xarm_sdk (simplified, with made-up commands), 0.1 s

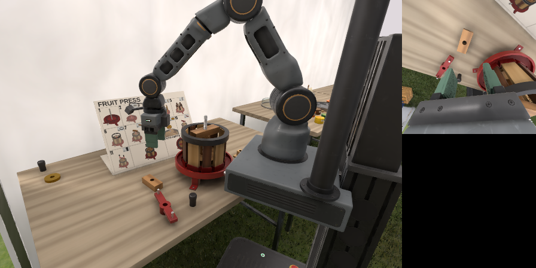R 449 173 180, 0 0 -100, 30 -95 0, 54. Base. Camera -19 717 500, 44 -81 -38, -87 -49 3
arm.set_servo_cartesian([449.2, 172.6, 180.5, 179.9, 0.0, 17.3])
arm.set_gripper_position(492)
base.move(0.0, 0.0, 0.0)

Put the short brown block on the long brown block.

arm.set_servo_cartesian([455.4, 181.3, 143.4, 179.9, 0.0, 8.3])
base.move(0.1, 0.0, 0.0)
